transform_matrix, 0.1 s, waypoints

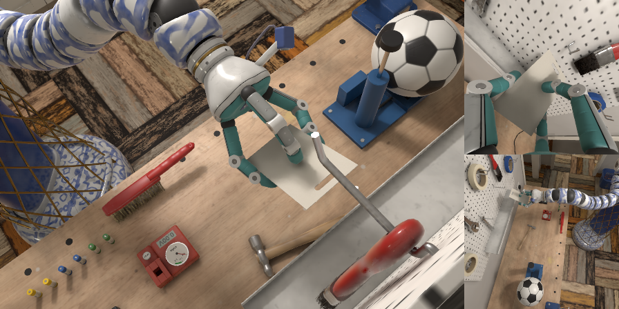R 1005 -386 565, 69 -67 -26, -56 -73 39, 47, tips 0 -45 146, 8 4 142, -35 21 146. Camera 1003 -622 1055, -14 43 -89, 99 12 -9
matrix: 0.455 -0.559 0.693 1.005 0.123 -0.732 -0.671 -0.386 0.882 0.390 -0.264 0.565; gripper: 0.047; thumb: 0.000 -0.045 0.146; index: 0.008 0.004 0.142; middle: -0.035 0.021 0.146

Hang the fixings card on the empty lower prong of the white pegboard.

matrix: 0.450 -0.548 0.705 1.009 0.139 -0.737 -0.661 -0.389 0.882 0.396 -0.256 0.577; gripper: 0.032; thumb: 0.000 -0.037 0.145; index: 0.008 0.005 0.141; middle: -0.026 0.010 0.144
